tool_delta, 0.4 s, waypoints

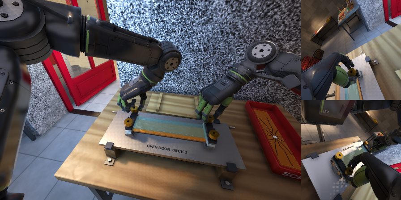R 204 297 301, -1 100 1, -96 -1 -28, 29, tips 15 25 125, 23 69 126, 6 68 125, -10 40 66, -21 39 59. L -62 297 350, -1 100 -1, 100 1 -1, 29, tips 15 -25 124, 24 -68 126, 7 -68 125, -10 -40 66, -22 -39 59. Base. Camera 429, 0 60 80, 100 0 0

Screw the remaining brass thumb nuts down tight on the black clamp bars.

R501500501500500502493t500506500i500494500m500495500r500500499l500500500 L499501501499500503494t500496500i500506500m500506500r500500500l501500499 B500500500
